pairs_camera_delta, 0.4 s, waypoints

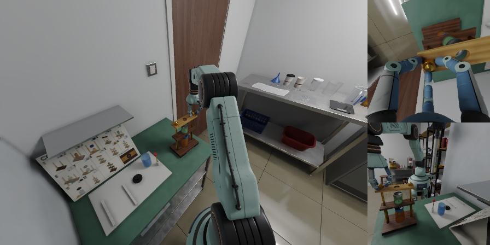R 61 -66 845, -1 76 64, -100 -1 0, 33, tips 0 -25 147, 21 13 147, -22 12 147. Base. Camera 781, 0 -77 -64

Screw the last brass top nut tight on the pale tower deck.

position x=+0 y=+0 z=+0 grip=-27 thumb thumb_x=+0 thumb_y=+22 thumb_z=-8 index index_x=-24 index_y=-14 index_z=-12 middle middle_x=+25 middle_y=-14 middle_z=-12
